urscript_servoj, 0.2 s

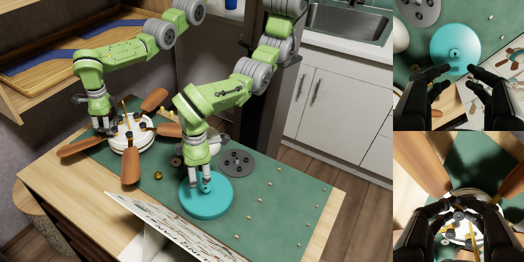R joints -17 41 28 33 135 127 -79, 643 -20 108, 0 0 -100, -63 -77 0, 0, tips 18 -9 142, 18 2 140, -18 17 146, -18 -17 145. L joints 18 3 70 40 119 150 -13, 534 349 140, 0 0 -100, 40 92 0, 31, tips 19 23 146, 18 -23 147, -18 -24 147, -18 23 146. Torso joints 741. Base. Camera 812 760 786, -41 -59 -69, -81 59 -3
servoj([-0.3052, 0.7163, 0.4872, 0.5783, 2.3500, 2.2242, -1.3709]) # right
rq_move(255) # right
set_thumb([0.018, -0.009, 0.142]) # right
set_index([0.018, 0.002, 0.140]) # right
set_middle([-0.018, 0.017, 0.146]) # right
set_ring([-0.018, -0.017, 0.145]) # right
servoj([0.3218, 0.0560, 1.2263, 0.6952, 2.0685, 2.6094, -0.2353]) # left
rq_move(193) # left
set_thumb([0.019, 0.023, 0.146]) # left
set_index([0.018, -0.023, 0.147]) # left
set_middle([-0.018, -0.024, 0.147]) # left
set_ring([-0.018, 0.023, 0.146]) # left
set_torso([0.741])
set_base([0.000, 0.000, 0.0000])

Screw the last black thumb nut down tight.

servoj([-0.3020, 0.6829, 0.4764, 0.6623, 2.3046, 2.2929, -0.9650]) # right
rq_move(221) # right
set_thumb([0.018, -0.019, 0.145]) # right
set_index([0.018, 0.016, 0.145]) # right
set_middle([-0.018, 0.015, 0.145]) # right
set_ring([-0.018, -0.016, 0.144]) # right
servoj([0.3218, 0.0562, 1.2254, 0.6957, 2.0691, 2.6086, -0.2348]) # left
rq_move(192) # left
set_thumb([0.019, 0.024, 0.147]) # left
set_middle([-0.018, -0.023, 0.147]) # left
set_base([0.000, 0.000, 0.0001])
